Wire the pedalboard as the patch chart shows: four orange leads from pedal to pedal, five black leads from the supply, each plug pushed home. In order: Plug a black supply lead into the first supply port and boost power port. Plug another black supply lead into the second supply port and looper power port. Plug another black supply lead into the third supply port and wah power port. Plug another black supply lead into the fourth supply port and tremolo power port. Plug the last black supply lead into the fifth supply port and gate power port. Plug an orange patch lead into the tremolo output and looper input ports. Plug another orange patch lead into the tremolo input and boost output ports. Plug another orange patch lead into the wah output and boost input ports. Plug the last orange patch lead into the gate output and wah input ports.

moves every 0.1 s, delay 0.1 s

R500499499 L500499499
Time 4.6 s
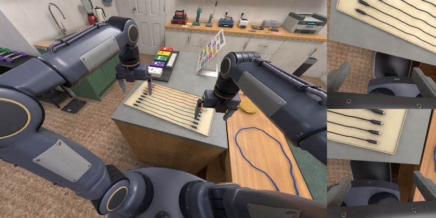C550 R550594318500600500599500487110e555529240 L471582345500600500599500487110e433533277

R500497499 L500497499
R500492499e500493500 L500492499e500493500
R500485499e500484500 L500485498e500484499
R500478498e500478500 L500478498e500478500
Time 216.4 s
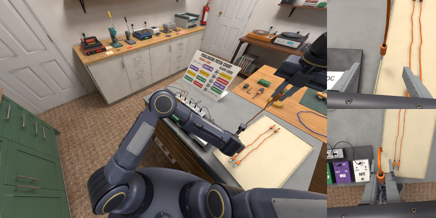C550 R602567320511599509564499423013e581534242 L598646318556571543561501420075e498571316

hold
hold
hold
hold
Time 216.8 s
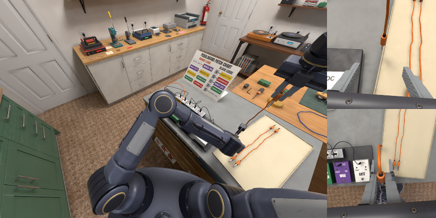C550 R602567320511599509564499423013e581534242 L598646318556571543561501420075e498571316

hold
hold
hold
hold
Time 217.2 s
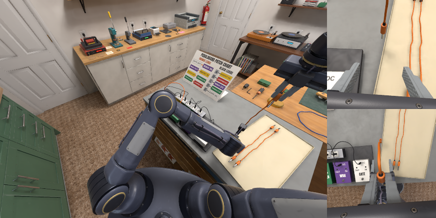C550 R602567320511599509564499423013e581534242 L598646318556571543561501420075e498571316

hold
hold
hold
hold
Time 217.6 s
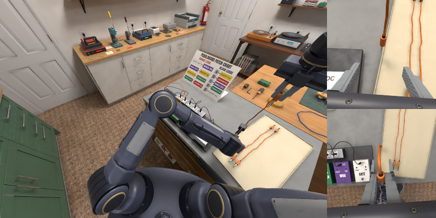C550 R602567320511599509564499423013e581534242 L598646318556571543561501420075e498571316

hold
hold
hold
hold
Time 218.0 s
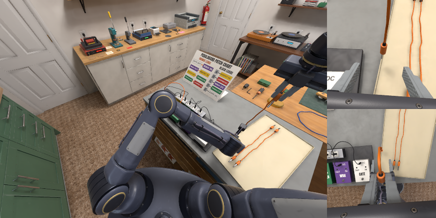C550 R602567320511599509564499423013e581534242 L598646318556571543561501420075e498571316

hold
hold
hold
hold
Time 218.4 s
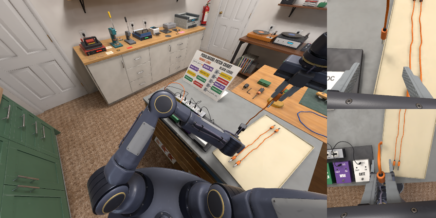C550 R602567320511599509564499423013e581534242 L598646318556571543561501420075e498571316

hold
hold
hold
hold
